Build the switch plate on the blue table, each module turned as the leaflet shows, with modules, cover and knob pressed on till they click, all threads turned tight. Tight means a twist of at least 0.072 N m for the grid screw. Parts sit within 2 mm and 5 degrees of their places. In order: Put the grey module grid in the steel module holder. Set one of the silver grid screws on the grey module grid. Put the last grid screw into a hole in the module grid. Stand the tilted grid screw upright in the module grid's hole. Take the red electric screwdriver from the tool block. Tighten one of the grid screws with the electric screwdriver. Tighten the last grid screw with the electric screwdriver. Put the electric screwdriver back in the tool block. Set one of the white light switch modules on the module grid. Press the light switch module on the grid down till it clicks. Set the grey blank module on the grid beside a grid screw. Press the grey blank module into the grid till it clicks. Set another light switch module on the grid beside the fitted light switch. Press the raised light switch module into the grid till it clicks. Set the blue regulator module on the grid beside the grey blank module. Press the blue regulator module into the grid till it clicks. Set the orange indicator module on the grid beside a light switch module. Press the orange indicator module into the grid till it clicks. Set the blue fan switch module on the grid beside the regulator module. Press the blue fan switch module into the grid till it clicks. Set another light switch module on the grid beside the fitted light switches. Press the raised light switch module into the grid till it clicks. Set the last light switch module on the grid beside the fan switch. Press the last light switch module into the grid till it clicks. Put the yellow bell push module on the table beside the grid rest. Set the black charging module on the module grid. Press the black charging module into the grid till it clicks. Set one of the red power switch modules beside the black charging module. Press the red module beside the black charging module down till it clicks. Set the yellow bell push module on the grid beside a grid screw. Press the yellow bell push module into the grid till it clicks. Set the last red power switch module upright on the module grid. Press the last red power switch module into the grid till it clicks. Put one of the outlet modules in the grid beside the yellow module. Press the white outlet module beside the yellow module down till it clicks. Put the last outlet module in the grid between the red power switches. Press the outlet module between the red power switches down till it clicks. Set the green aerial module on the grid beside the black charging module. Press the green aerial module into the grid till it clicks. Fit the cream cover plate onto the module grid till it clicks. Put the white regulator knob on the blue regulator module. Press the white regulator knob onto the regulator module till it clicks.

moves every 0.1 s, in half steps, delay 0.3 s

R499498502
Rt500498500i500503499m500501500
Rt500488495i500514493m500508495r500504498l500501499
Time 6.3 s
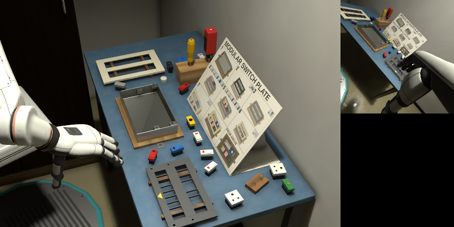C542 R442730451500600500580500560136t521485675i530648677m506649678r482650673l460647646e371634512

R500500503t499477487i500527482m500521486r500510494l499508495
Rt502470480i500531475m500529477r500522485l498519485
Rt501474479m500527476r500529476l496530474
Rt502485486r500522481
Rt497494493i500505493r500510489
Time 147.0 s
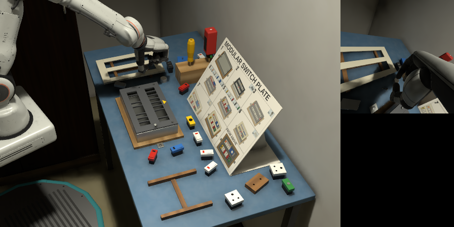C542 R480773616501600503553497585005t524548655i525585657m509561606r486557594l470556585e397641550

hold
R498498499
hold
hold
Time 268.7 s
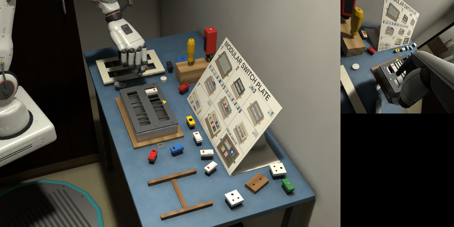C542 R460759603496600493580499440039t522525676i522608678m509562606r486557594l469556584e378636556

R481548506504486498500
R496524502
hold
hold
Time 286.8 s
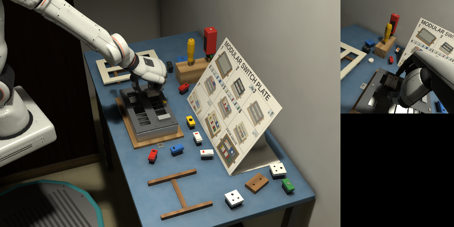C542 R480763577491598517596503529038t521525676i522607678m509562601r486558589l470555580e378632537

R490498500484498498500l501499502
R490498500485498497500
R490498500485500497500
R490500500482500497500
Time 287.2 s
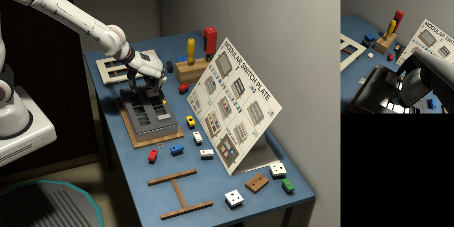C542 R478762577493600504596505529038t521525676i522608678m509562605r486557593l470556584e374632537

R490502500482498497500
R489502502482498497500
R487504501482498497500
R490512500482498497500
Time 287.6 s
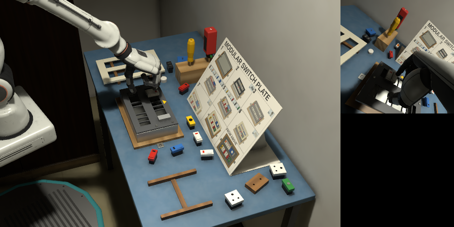C542 R476762577496600492596506529038t521525676i522608678m509562605r486557594l470555585e373632538

R493520500487500498500
R496524499492500497500
R495528496
R495526496i500503501
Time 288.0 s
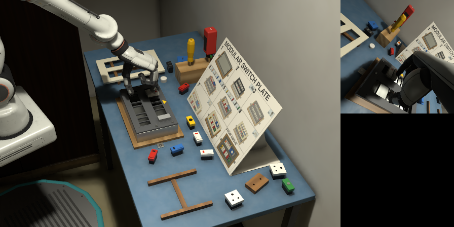C542 R474764577498598480595507529038t521525676i522607678m509562605r486557594l470555585e374632540

R497516498499500504500
Ri500504501
hold
R496512495
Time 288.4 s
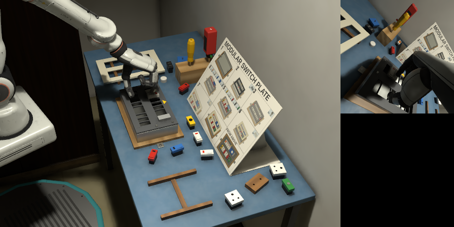C542 R474766577501598479596505529038t521525676i521606677m509562605r486557594l470555585e375632541

R496500495i501505501
R496484495
R498468499
R500456510i500499500
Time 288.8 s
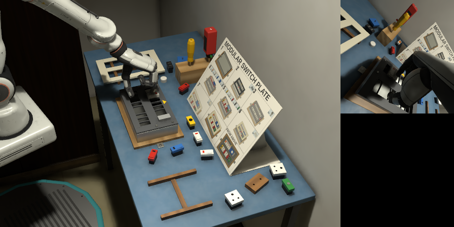C542 R474766577500598478595506529039t521525676i521608678m509562605r486557594l470555585e374632540

R504454542500504500500i500498499
R507454579501508498500
R510466606500508497500
R513478618501510496500
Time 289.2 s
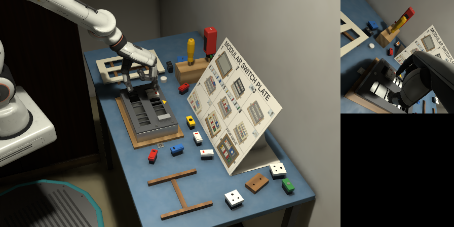C542 R474758580499598479596507528039t521525676i522609678m509562605r486557594l470555585e371632539

R521484621501510496500
R529484617502510497500
R539484613504510495500
R551484606502510494500
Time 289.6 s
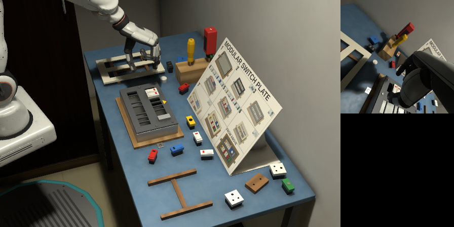C542 R478752605501598478598504520039t521525676i522609678m509562605r486557594l470555585e378634549

R567484598502510494500
R579486592502510494500
R586494580502508494500
R589508575503508492500
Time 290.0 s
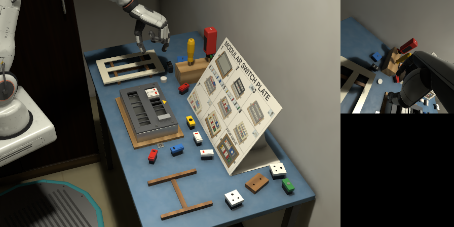C542 R489749629502598478599501512039t521525676i522609678m509562605r486557594l470555585e391643565

R583540563503508492500
R568574549502506494500
R546598531502504494500
R525602516
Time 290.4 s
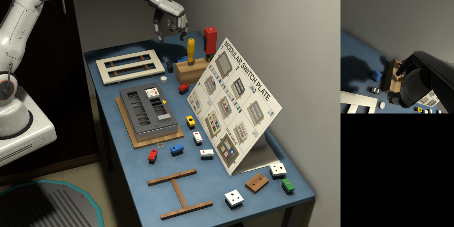C542 R508752646503598478600498505039t521525676i522609678m509562605r486557594l470555585e405660581

R512582504504500495500
R506552499
R501522496
hold
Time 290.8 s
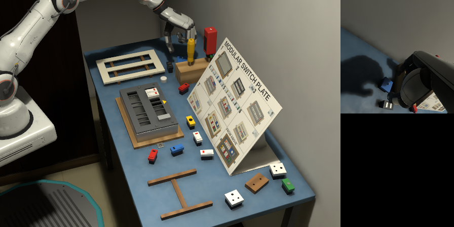C542 R514773652504598478600497502039t521525676i522609678m509562605r486557594l470555585e412674589

R500498497
hold
hold
hold
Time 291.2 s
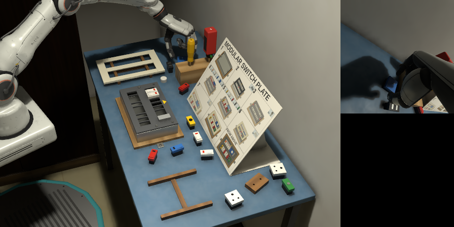C542 R515776652505598479600496503039t521525676i522609678m509562605r486557594l470555585e413675589

R501496496
hold
R501498496
hold
hold
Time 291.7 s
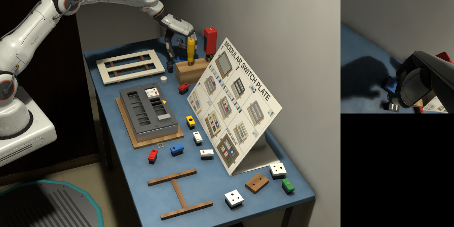C542 R515776651505598479600496503039t521525676i522609678m509562605r486557594l470555585e413674589

hold
R498508499t500505500i500496500
R497518498500498500500
R497522498t500505500
R500516497t500504500i500497500
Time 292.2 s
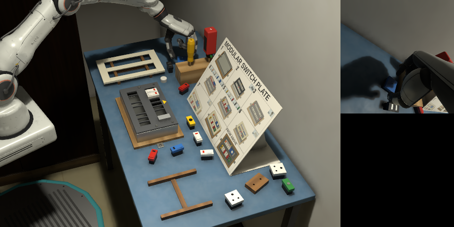C542 R515777651505598479600496502038t521526676i522608678m509562605r486557594l470555585e413675589

Rt500504500i500497500
Rt500504500
Rt500504500i499497500
Rt500503500
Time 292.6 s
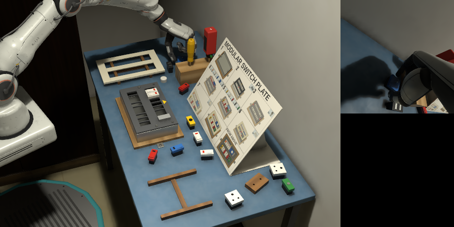C542 R515781651505598479600496503030t521532676i522603678m509562605r486557594l470555585e413676589

Rt500503500i499497500
R500494497t500504500i500497500
R500476497i500496500
R500452497t500499500i501500500
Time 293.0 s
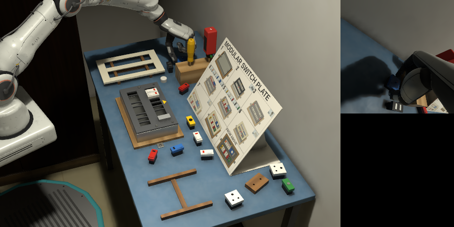C542 R515781651505598479600496503025t521535677i521601678m509561605r486557594l470555585e413676589

R496416495500504500500t500508498i501491498m500500498r500500498l500501498
R493386490500510500500t501518495i502482496m500500495r500500496l501500496
R487370481502518501500t502525493i502477494r500500496l501501496
R479374468500528503500m500500495r500500496l501501496
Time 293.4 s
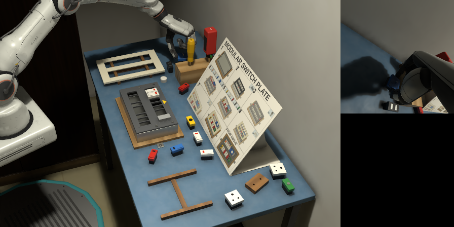C542 R515771651505598479600495502023t521536677i522600678m509561605r486557593l470555584e412672587

R469390448499546502500i503477494m500500496r500500496l501501496
R459414431499562502500m500500496r500500496
R450452419498574503500m500500496r500501496l500501497
R446482411498580503500m500500496r500501496l500501497
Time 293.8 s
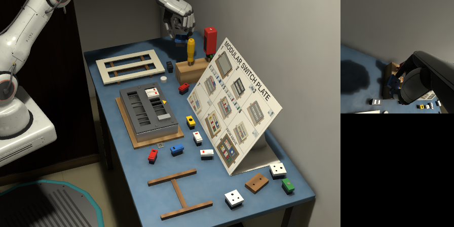C542 R510744644501598480598495480020t521539676i521599677m509562598r486557588l470556579e407663583

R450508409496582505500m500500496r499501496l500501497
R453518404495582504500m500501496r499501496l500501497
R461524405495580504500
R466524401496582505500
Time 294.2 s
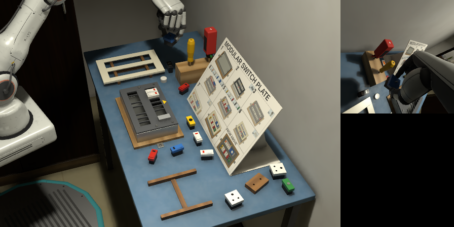C542 R499739626490598485571496429020t521538676i521598677m509562593r486558583l470558575e407662581

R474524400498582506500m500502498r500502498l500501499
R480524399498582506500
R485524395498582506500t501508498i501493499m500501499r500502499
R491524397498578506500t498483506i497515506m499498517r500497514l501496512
